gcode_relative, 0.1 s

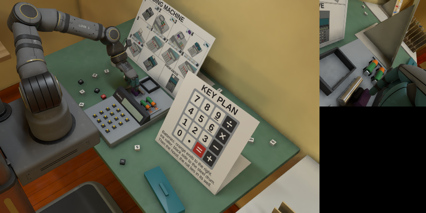R 420 79 74, 0 -1 -100, 3 -100 1, 23, tips 13 14 104, 12 65 105, 5 36 62. Base. Camera -119 -794 1101, 41 52 -75, 80 -61 1

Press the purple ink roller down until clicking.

G91 G1 X0.0 Y0.6 Z-3.9 A0.0 B0.0 C0.0 S23.1
